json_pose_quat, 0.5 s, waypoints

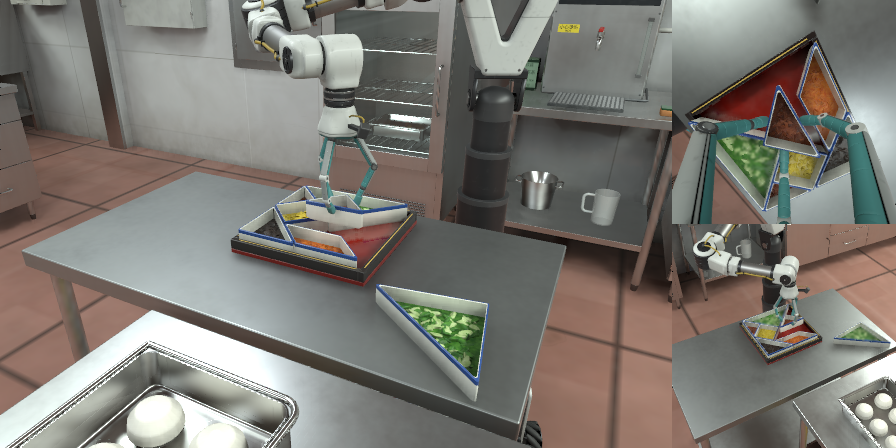R 405 -379 104, 0 0 -100, 13 -99 0, 52, tips 0 -32 199, 29 17 199, -28 17 199. Base. Camera 1389 -301 531, -90 -8 -44, -8 100 -1
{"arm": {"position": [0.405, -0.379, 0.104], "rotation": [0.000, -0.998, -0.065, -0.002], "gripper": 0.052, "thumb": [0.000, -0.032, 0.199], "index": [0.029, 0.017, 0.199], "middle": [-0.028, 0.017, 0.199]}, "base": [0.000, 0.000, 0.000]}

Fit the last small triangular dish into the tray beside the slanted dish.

{"arm": {"position": [0.403, -0.375, 0.094], "rotation": [-0.003, -0.998, -0.066, 0.002], "gripper": 0.038, "thumb": [0.000, -0.018, 0.196], "index": [0.007, 0.004, 0.193], "middle": [-0.008, 0.007, 0.194]}}
